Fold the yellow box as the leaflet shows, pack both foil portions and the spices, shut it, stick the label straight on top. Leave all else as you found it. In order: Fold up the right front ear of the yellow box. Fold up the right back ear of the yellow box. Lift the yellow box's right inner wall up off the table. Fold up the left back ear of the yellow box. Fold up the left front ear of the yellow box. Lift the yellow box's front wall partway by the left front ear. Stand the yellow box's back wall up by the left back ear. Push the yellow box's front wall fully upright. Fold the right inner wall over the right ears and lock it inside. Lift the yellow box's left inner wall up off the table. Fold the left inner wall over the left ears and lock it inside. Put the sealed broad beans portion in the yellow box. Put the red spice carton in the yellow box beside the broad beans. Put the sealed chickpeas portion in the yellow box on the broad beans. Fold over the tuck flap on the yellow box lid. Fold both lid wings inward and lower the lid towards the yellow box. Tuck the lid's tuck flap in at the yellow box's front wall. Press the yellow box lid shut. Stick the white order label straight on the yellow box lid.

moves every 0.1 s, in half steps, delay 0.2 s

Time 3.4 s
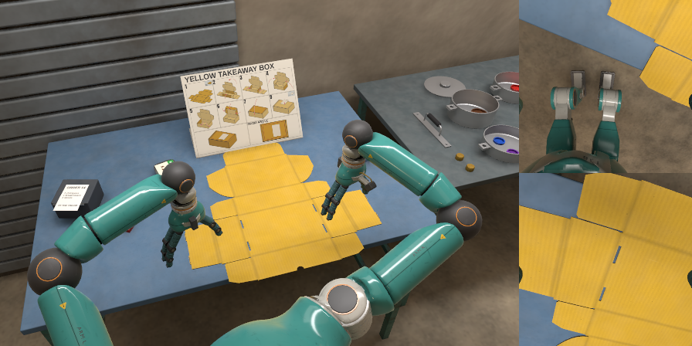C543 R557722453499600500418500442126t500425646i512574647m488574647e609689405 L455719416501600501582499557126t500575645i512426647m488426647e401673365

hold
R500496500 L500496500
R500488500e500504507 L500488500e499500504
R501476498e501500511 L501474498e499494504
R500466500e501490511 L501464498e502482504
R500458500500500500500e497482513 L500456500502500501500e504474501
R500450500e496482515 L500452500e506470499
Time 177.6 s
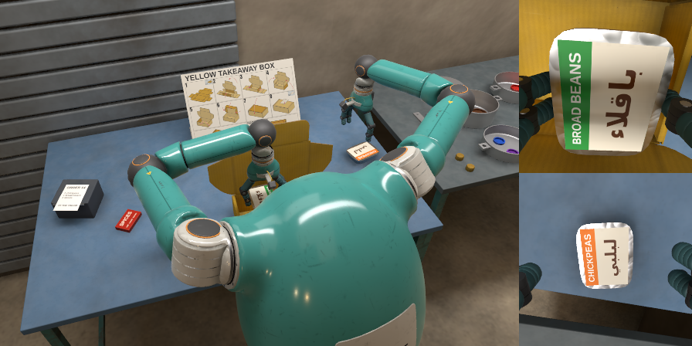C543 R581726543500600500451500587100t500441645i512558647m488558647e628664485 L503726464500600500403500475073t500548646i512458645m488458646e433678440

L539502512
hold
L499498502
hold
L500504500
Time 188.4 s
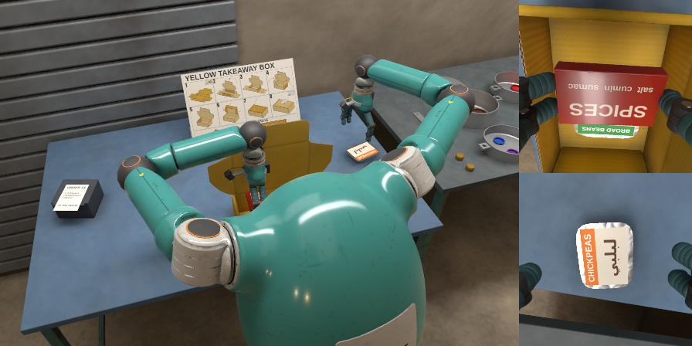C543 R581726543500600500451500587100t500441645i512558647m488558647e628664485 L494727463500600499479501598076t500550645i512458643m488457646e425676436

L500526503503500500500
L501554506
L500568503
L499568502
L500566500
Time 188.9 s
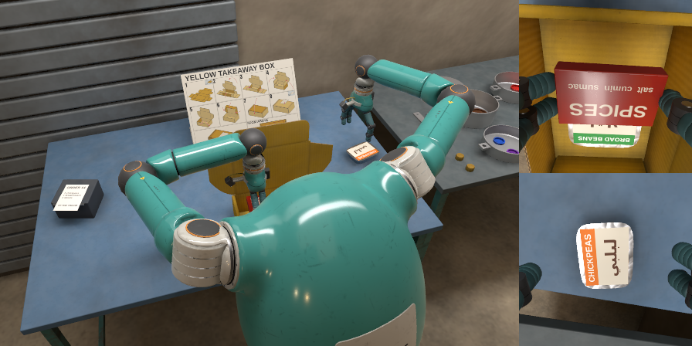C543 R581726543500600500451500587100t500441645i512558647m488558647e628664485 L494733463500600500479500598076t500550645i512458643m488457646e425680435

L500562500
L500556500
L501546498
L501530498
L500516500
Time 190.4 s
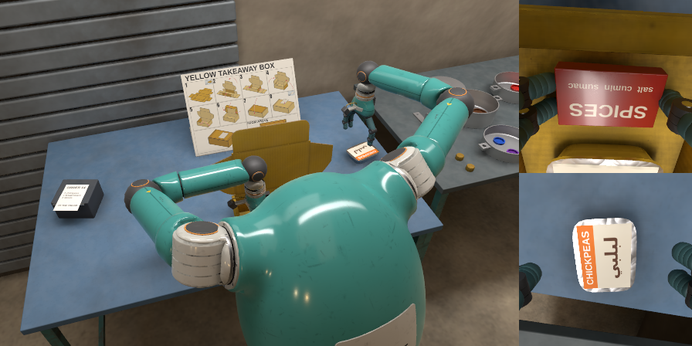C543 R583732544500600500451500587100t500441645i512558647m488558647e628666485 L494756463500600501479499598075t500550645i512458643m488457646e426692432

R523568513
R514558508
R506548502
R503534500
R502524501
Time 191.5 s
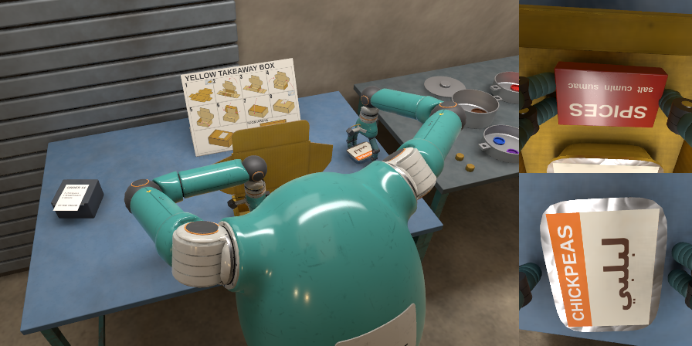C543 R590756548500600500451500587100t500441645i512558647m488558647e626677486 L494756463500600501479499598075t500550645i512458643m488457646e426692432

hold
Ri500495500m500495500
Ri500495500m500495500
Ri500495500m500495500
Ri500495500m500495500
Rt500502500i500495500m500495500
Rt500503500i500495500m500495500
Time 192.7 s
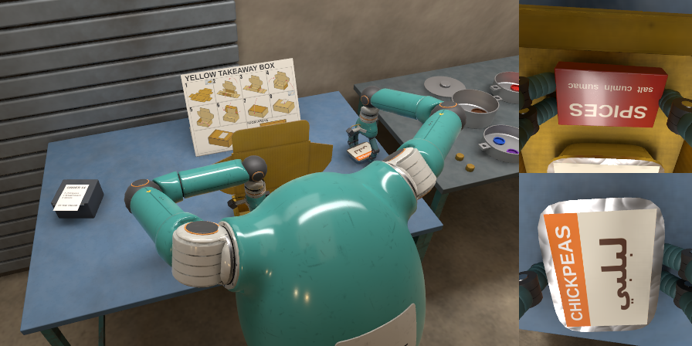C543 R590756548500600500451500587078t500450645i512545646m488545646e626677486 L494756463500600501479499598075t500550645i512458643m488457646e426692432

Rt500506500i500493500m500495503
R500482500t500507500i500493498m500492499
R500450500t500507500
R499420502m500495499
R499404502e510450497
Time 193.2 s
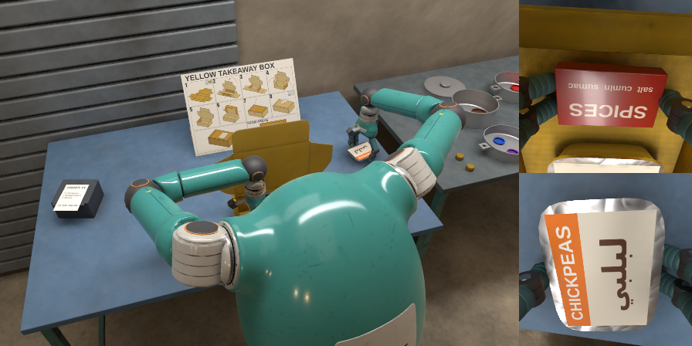C543 R590755548500600500451500587074t500452645i512543646m488543646e626677485 L494756463500600500479500598075t500550645i512458643m488457646e426692432

R498402493500494500500
R497402480500484500500
R494416462500466500500
R491440443500446500500
R488464430498436499500
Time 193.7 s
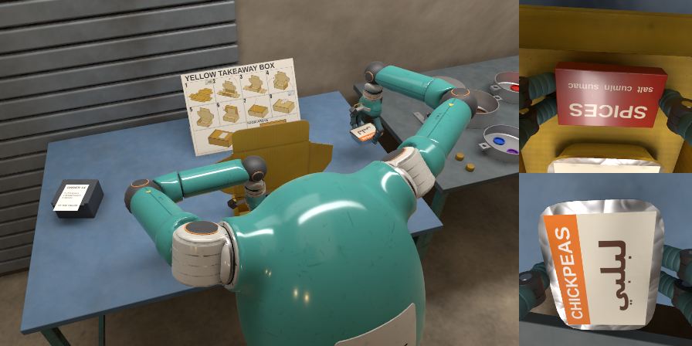C543 R590731546500600500446500584073t500452646i512542644m488542646e630665483 L494756463500600501479500598075t500550645i512458643m488457646e426693432

R487482427498434499500
R485494428499432502500
R486498426499432502500
R489496426497432500500
R487496427498432499500
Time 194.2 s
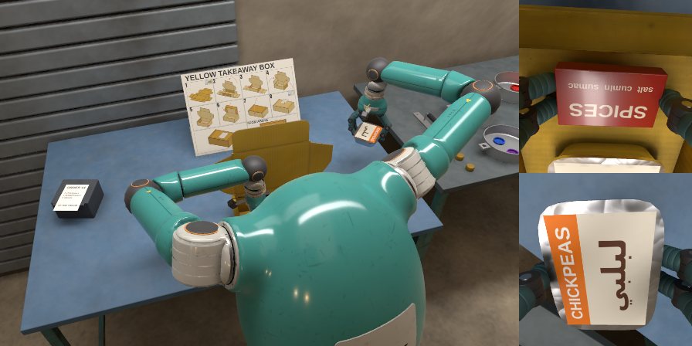C543 R587721530500600501412500548073t500452646i512542644m488542646e638655474 L494756463500600501479500598075t500550645i512458643m488457646e426693432

R486498429500434500500
R486498429499434502500
R490496437497442500500
R492496451500454500500
R494498468500470500500
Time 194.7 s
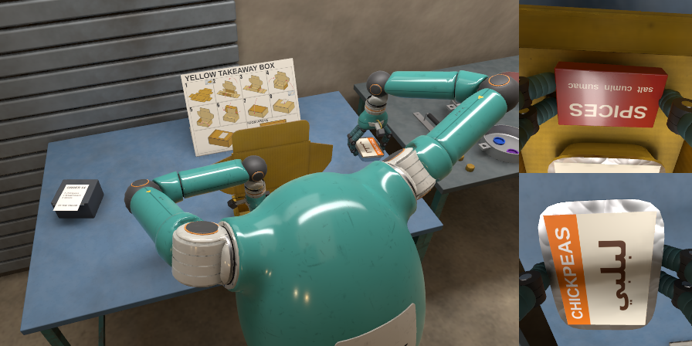C543 R583721510500600501401500485073t500452646i512542644m488542646e642646466 L494756463500600500479500598075t500550645i512458643m488457646e426693432

R497500485499486502500
R500500497
hold
hold
L500498500t500497500i500503500m500502500
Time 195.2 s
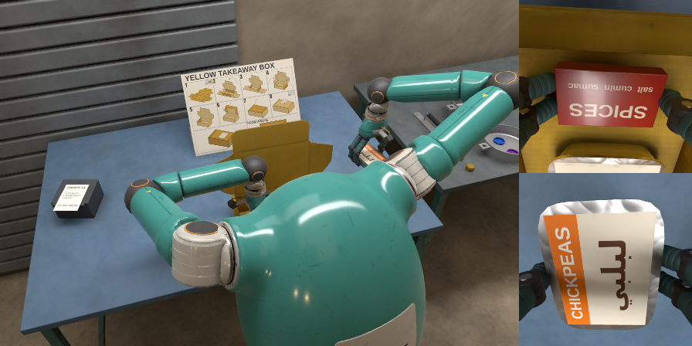C543 R581721501500600500410500456073t500452646i512542644m488542646e643642463 L494756463500600501479500598075t500550645i512458643m488457646e426693432

L500494500t500499500i500500501m500500501
L500492500t500501500i500498502m500498500
L500488500t500503500i500497503m500497500
L500462500t500504500i500497503m500496500
L500430500t500508500i500490502m500492500e496454509
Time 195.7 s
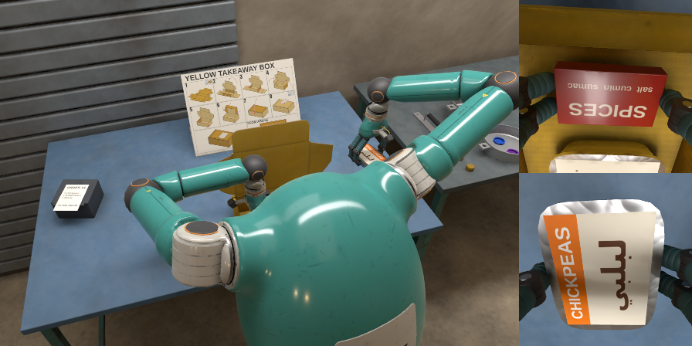C543 R581721501500600500410500456073t500452646i512542644m488542646e643642463 L494755463500600500479500598078t500550645i512456644m488455647e426692432

L500412500t500508500i500488501m500489500
L498406499t500505500i500490500
L491406496497496500500m500494500
L478408493497488500500
L443436479500468500500
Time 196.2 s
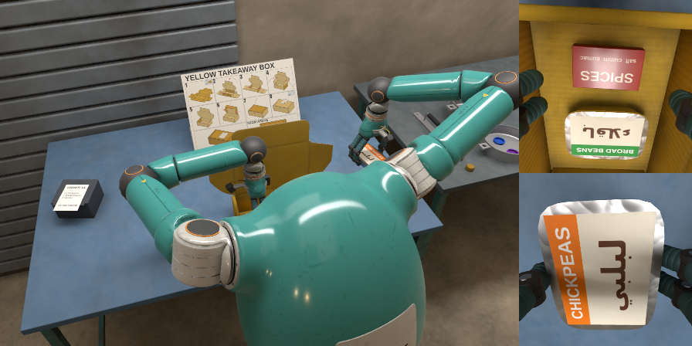C543 R582721501500600500410500456073t500452646i512542644m488542646e643642463 L494739463500600501479499598096t500559646i512445647m488446647e424681434

L411468465500448500500
L392490457498440499500
L388498455498438499500
L388500455499436502500
L390500453499436502500
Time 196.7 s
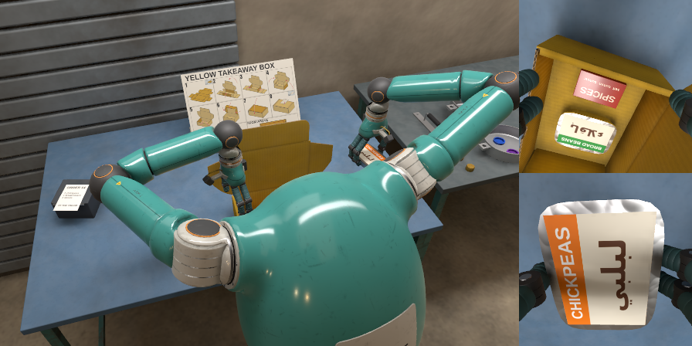C543 R582721501499600500410500456073t500452646i512542644m488542646e643642463 L479722458500600500452500588100t500559646i512442647m488442647e410673422

L392500450499438502500
L393500446499438502500
L394498441499438502500
L399498438500438500500e481448370
L403498433500440500500
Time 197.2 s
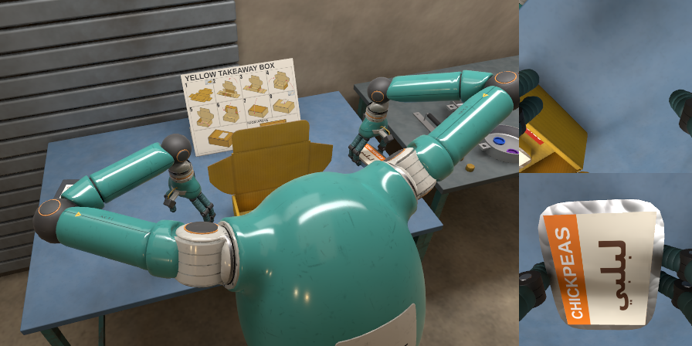C543 R581721501499600500410500456073t500452646i512542644m488542646e643642463 L449722445500600500411500545100t500559646i512442647m488442647e393668391

L403496429499440502500
L403496429499440502500
L407496431500442500500
L422498440500452500500
L441498455499464502500
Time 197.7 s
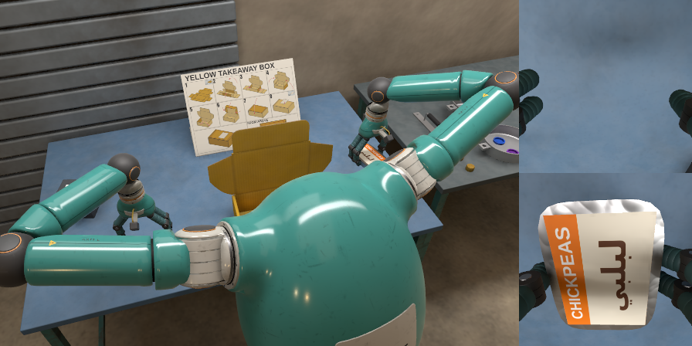C543 R581721501499600500410500456073t500452646i512542644m488542646e643642463 L422721427500600500401500489100t500559646i512442647m488442647e392652356

L468498476499480502500
hold
hold
L500500500500500500500
hold
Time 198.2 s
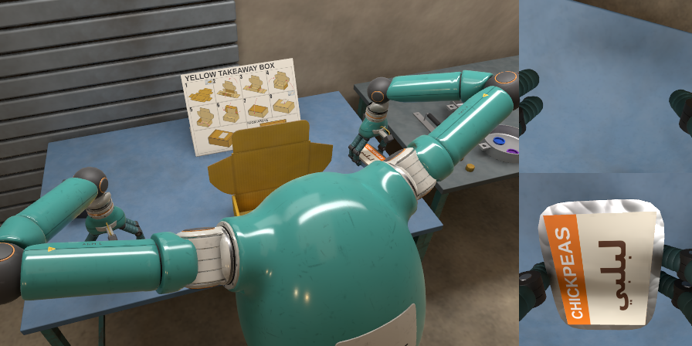C543 R582721501500600500410500456073t500452646i512542644m488542646e643642463 L406721416500600500410500456100t500559646i512442647m488442647e398642344

B499500499
B493501495
B480502486
B465504477
B453506469
B445507463
B441508460
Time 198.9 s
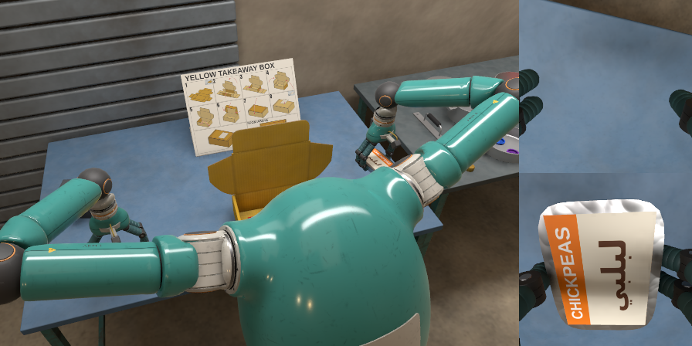C543 R588721492500600500408500460073t500452646i512542644m488542646e648643451 L410721414500600499408500460100t500559646i512442647m488442647e399642342

B442508460
B446507463
B453506468
B464505475
R499500504498500499500 B477503484
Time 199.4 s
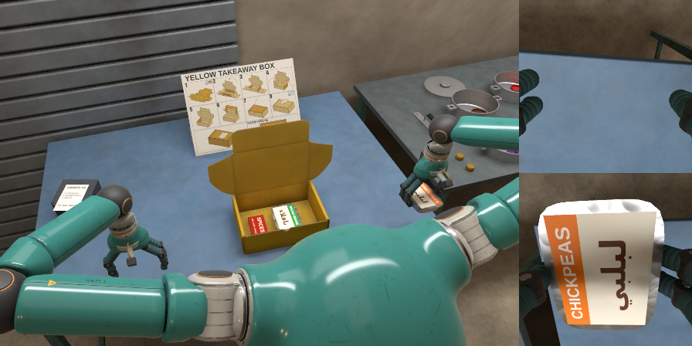C543 R612721452499600500404500473073t500452646i512542644m488542646e665642403 L424721400500600500404500473100t500559646i512442647m488442647e403642331

hold
hold
hold
R499500502
hold
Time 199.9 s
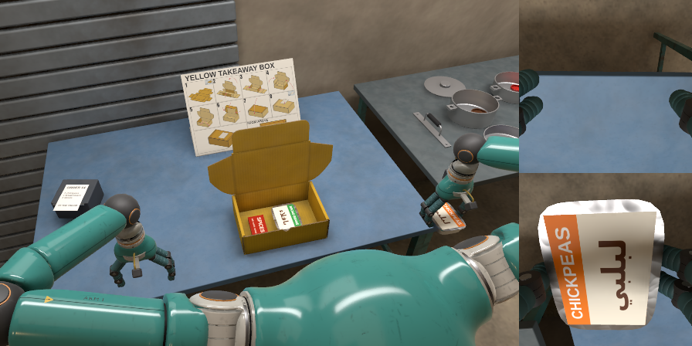C543 R619721437500600500402500478073t500452646i512542644m488542646e670643386 L428721395500600500402500478100t500559646i512442647m488442647e404642327

hold
hold
hold
hold
hold
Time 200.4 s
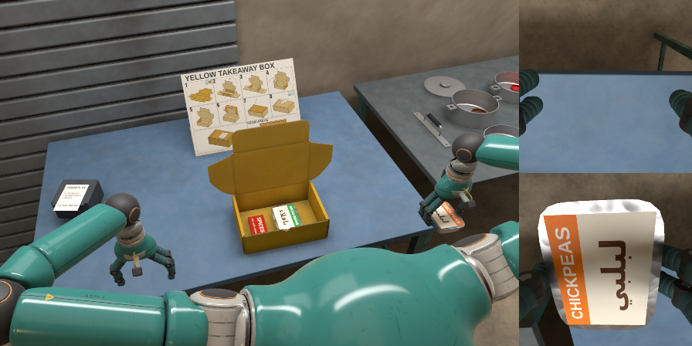C543 R619721437500600500402500478073t500452646i512542644m488542646e670643387 L428721395500600500402500478100t500559646i512442647m488442647e404642328

R462500516
R423502532
R400504542
R393502544
R390504542
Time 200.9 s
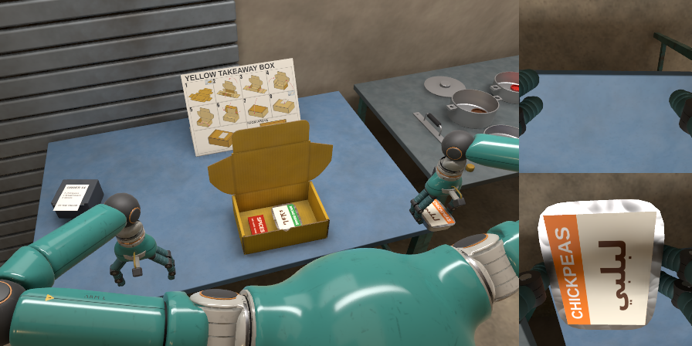C543 R611721440500600500402500478073t500452646i512542644m488542646e668651395 L428721395500600500402500478100t500559646i512442647m488442647e404642328

R390504539e417558595
R389506536e410544585
R389506533e404536576
R387508529
R385506528
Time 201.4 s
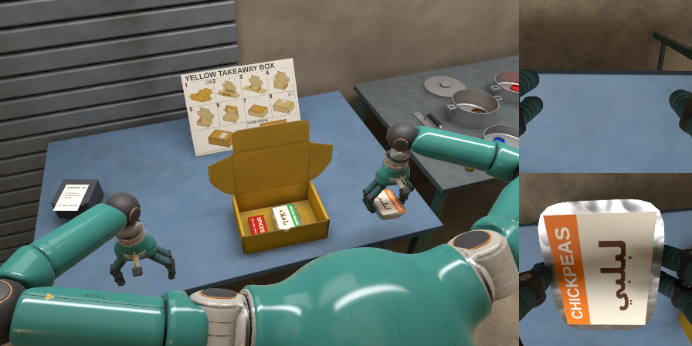C543 R585722451500600500402500478073t500452646i512542644m488542646e649671422 L428721395500600500402500478100t500559646i512442647m488442647e404642328

R385506528
R387508527
R389508526
R388506528
R389506526
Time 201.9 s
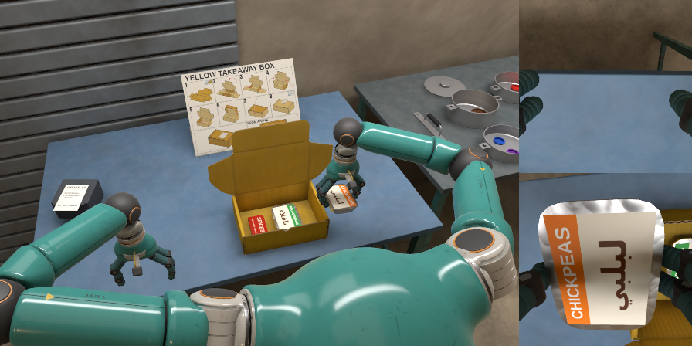C543 R551725461500600499402500478073t500452646i512542644m488542646e620678437 L428721395500600500402500478100t500559646i512442647m488442647e404642328

R393506524
R410506522
R432504516
R464502508
hold
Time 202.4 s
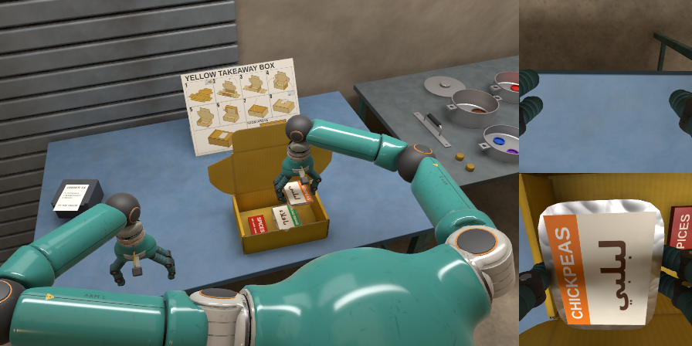C543 R522727468500600499402500478073t500452646i512542644m488542646e591678441 L428721395500600500402500478100t500559646i512442647m488442647e404642328

hold
R502500501
hold
R500504500
R503526500
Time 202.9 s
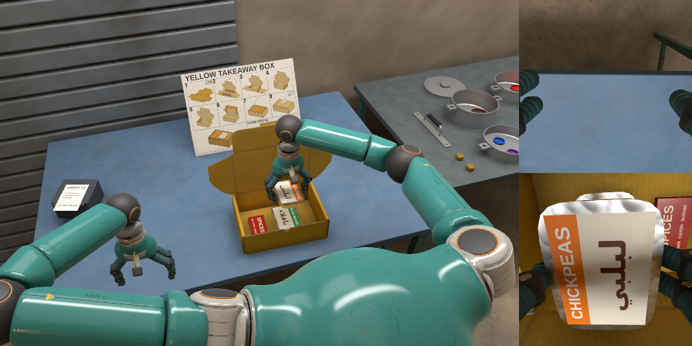C543 R518727469500600500402500478073t500452646i512542644m488542646e586677441 L428721395500600500402500478100t500559646i512442647m488442647e404642328

R507552500
R506566502e506528495
R503568502e502528494
R501560498e500526493
R501550498
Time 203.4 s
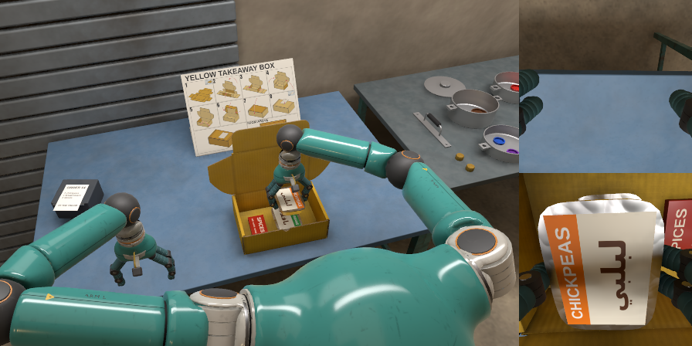C543 R518737469500600500402500478073t500452646i512542644m488542646e587682440 L428721395500600500402500478100t500559646i512442647m488442647e404642328

R500530500
R500516500
R500510500
R500510500
hold
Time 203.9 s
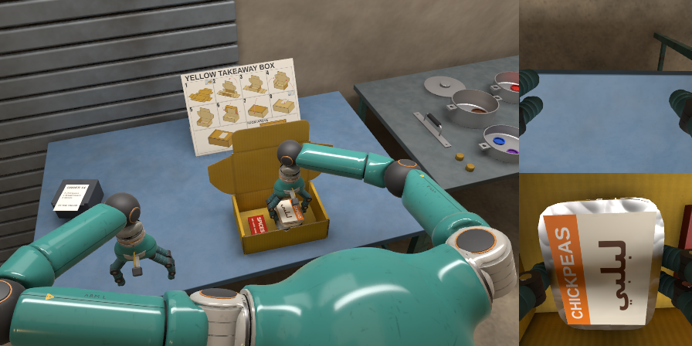C543 R519748469500600500402500478073t500452646i512542644m488542646e586687438 L428721395500600500402500478100t500559646i512442647m488442647e404642328

hold
R500500500t500505500i500496500m500497500
R500496500t500502500i500499500m500499500
R500494500t500499500i500501501m500501501
R500486500t500498500i500502502m500502501
R501460498t500496500i500503502m500503501
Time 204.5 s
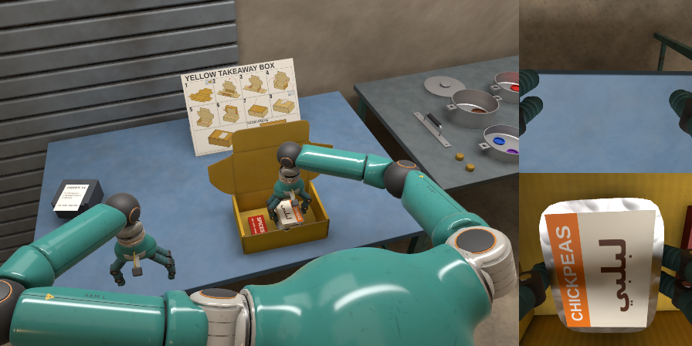C543 R518749469500600500402500478074t500452645i512543645m488543646e586688438 L428721395500600500402500478100t500559646i512442647m488442647e404642328

R501430498t500496500i500504501m500504500
R501412496t500489500i500513500m500514500
R506410495t500492500i500512500m500512500
R533418490
R561434483
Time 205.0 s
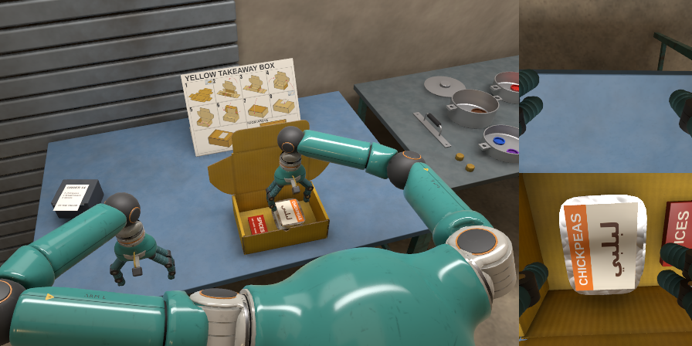C543 R519734468500600500402500478092t500444646i512552647m488552647e588682440 L428721395500600500402500478100t500559646i512442647m488442647e404642328

R590464478
R608488477e610496494
R615500475
R613500473
R615502475
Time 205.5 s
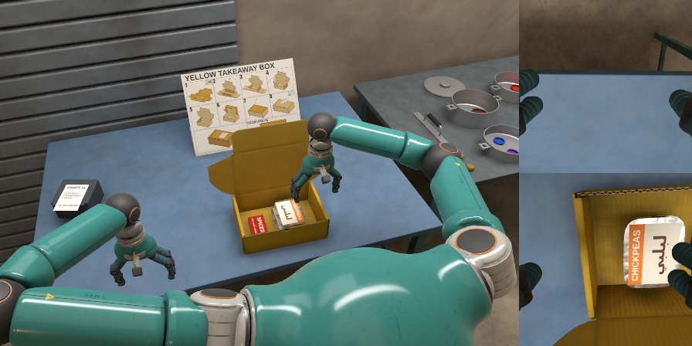C543 R540722463500600500402500478100t500441646i512558647m488557647e607676440 L428721395500600500402500478100t500559646i512442647m488442647e404642328

R615500475
R613500473
R613500473
R613500471
R611498467
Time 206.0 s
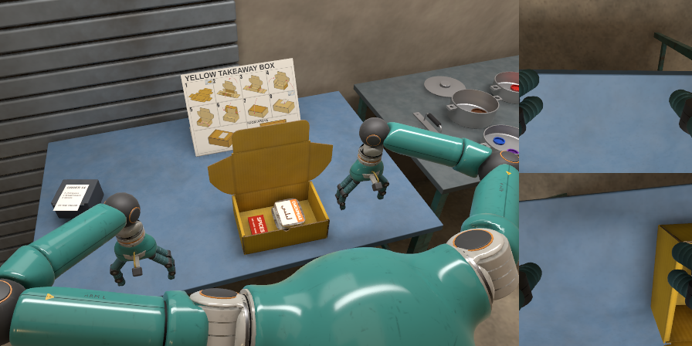C543 R571722455500600500402500478100t500441646i512558647m488558647e638675430 L428721395500600500402500478100t500559646i512442647m488442647e404642328

R612496462e588444414
R610496461
R607496459
R603496458
R585496464
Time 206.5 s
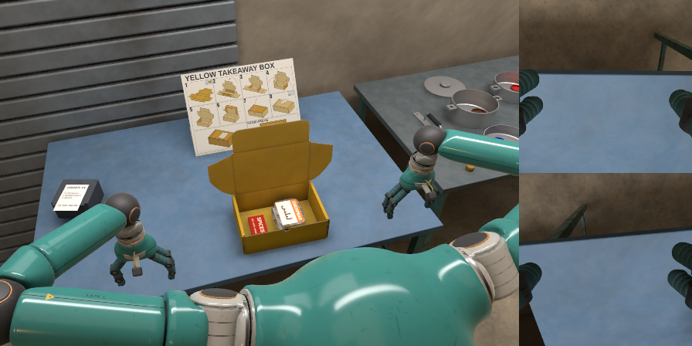C543 R602722445500600500402500478100t500441646i512558647m488558647e663662407 L428721395500600500402500478100t500559646i512442647m488442647e404642328

R563496473
R537498485
R514500495
hold
hold
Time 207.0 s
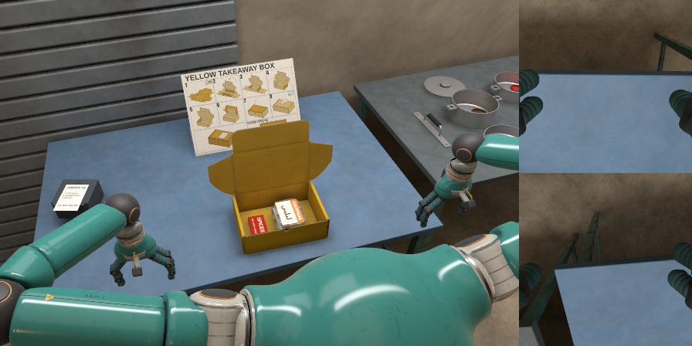C543 R619721437500600500402500478100t500441646i512558647m488558647e670643387 L428721395500600500402500478100t500559646i512442647m488442647e404642328

hold
Lt500503500i500497500m500497500
Lt500508501i500492501m500492500
Lt500509501i500490500m500489500
Lt500512500i500490500m500489500
Li500491499m500491499
Lt500506499
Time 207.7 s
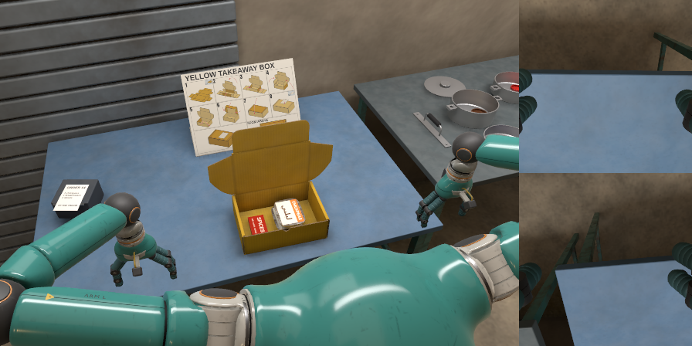C543 R619721438500600500402500478100t500441646i512558647m488558647e670643387 L428721395500600500402500478111t500564646i512437647m488437647e404642328

Li500497500
Lm500499500
Rm500501500
Rt500498500i500503500m500503500
Rt500492501i500508501m500508501
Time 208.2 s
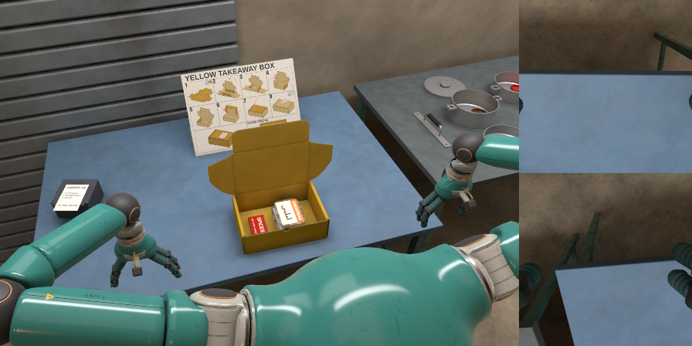C543 R619721438500600500402500478100t500441646i512558647m488558647e670643387 L428721395500600500402500478126t500575645i512426647m488426646e404642328

Rt500491501i500513500m500511500
Rt500487500i500512500m500510500
Ri500508499m500509499
Rt500494499
Ri500501500m500503500
hold
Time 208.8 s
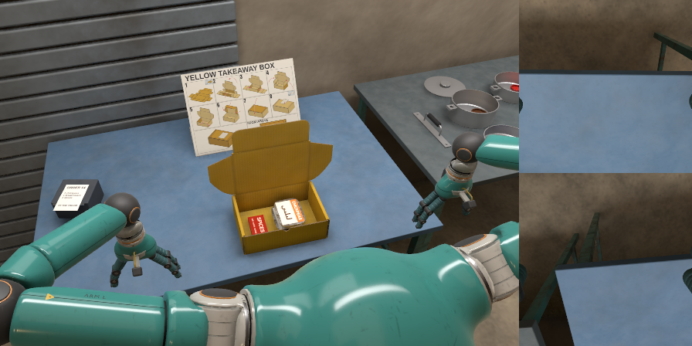C543 R619721438500600500402500478126t500427646i512573647m488571647e670643387 L428721395500600500402500478126t500575645i512426647m488426646e404642328

R496498505499502502500t500504500i500495500m500495500 L505500504t500495500i500505500m500505500
R483490525488512516500t500512500i500487500m500488500 L530502523504498501500t500487500i500512500m500512500
R466482547477520530500t500512500i500488500m500488500 L558504547512498501500i500511500m500512500
R454476563470526540500t500510500i500489500m500489500 L577506561514496501500t500490500i500510500m500511500
R451474568469530544500t500507500i500488500m500489500 L586506566516496502500t500493500i500511500m500511500
